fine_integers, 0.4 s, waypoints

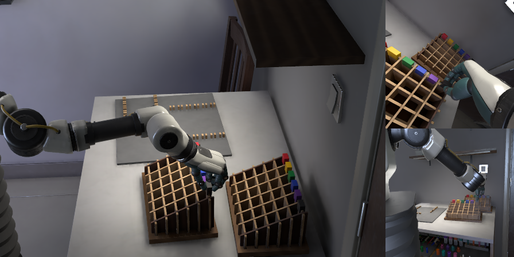R 481 -649 144, 7 4 -100, 90 -43 4, 9, tips 16 34 124, 24 58 125, 6 58 126, -10 43 56, -22 42 51. Base. Camera -292 -1584 1067, 52 67 -53, 79 -62 -1
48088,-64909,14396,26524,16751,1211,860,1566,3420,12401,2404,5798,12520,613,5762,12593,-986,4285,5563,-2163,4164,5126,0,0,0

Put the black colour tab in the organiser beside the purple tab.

47927,-64800,13434,26545,16846,1284,0,1728,5054,11839,2269,5030,12206,565,5021,12279,-1003,4270,5557,-2123,4163,5134,23,8,1
